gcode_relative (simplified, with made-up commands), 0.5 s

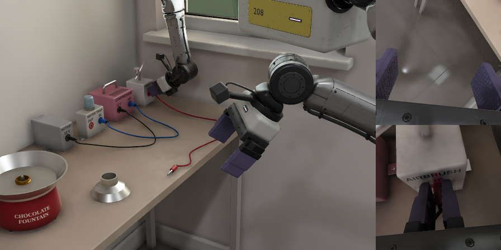R -8 -700 58, 29 -77 -56, -94 -35 0, 12. L 478 262 333, 46 -40 -79, -46 -87 17, 94. Base. Camera 1053 905 769, -55 -73 -41, -79 61 -2

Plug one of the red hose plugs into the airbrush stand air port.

T1 G91 G1 X-6.0 Y3.3 Z-4.7 A1.2 B0.7 C-0.7 S0.4
T2 G91 G1 X2.7 Y-7.5 Z-0.8 A-0.3 B-0.1 C0.0 S94.0
M100 (base) 0.2 -0.4 0.0
